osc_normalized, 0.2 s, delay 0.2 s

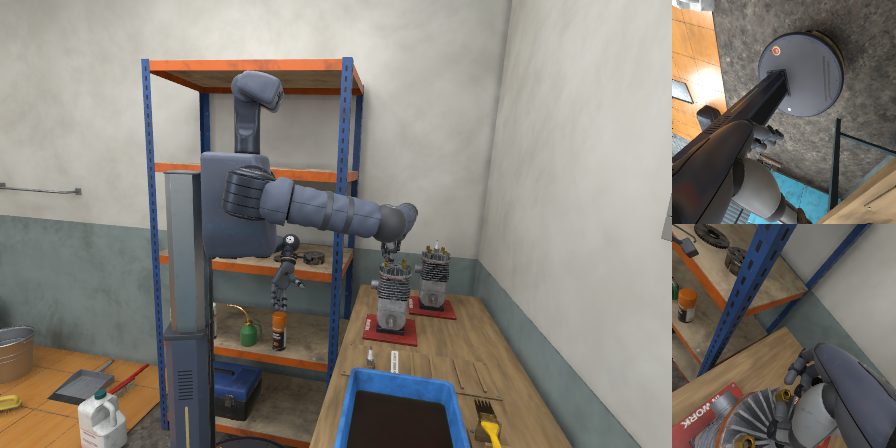R 545 139 258, -1 0 -100, 1 100 0, 13, tips 18 28 107, 18 67 108, 6 44 74, -10 40 66, -21 39 60. L 199 150 119, 26 -88 -40, 57 -20 80, 96, tips 15 12 123, 21 -106 124, 4 -106 125, -13 -107 122, -28 -104 102. Base. Camera 116 -969 602, 20 96 -18, 98 -19 5

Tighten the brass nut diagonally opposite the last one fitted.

[0.002, 0.003, 0.000, -0.002, -0.009, 0.009, 0.74, 0.000, 0.000, 0.000, 0.000, 0.000, 0.000, 0.000, 0.000, 0.000, 0.000, 0.000, 0.000, 0.000, 0.000, 0.000, 0.000, 0.000, 0.000, 0.000, 0.000, 0.000, -1.00, 0.000, 0.000, 0.000, 0.000, 0.000, 0.000, 0.000, 0.000, 0.000, 0.000, 0.000, 0.000, 0.000, 0.000, 0.000, 0.000, 0.000, 0.000]
